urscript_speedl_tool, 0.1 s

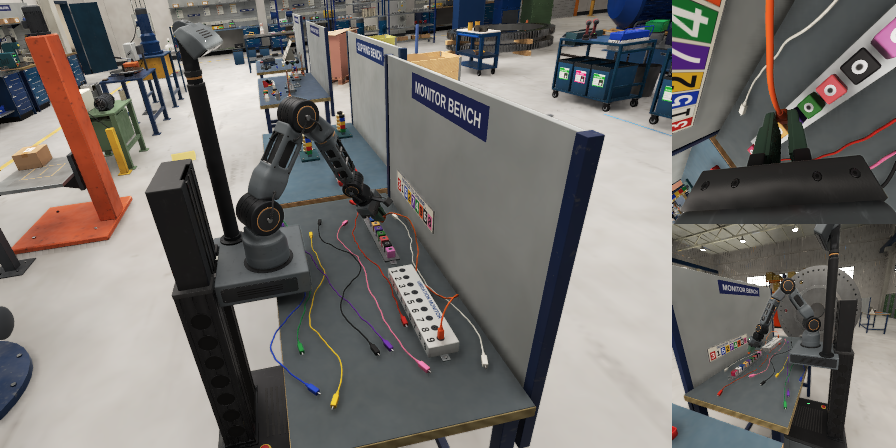R 103 747 1366, 49 84 23, -38 44 -81, 13. Base. Camera 853, -4 49 87, 100 8 0

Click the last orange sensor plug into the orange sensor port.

speedl(in_tool([0.021, 0.054, -0.017, -0.03, 0.32, -0.61]), a=5)
rq_move(255)
set_base([0.000, 0.000, 0.00])
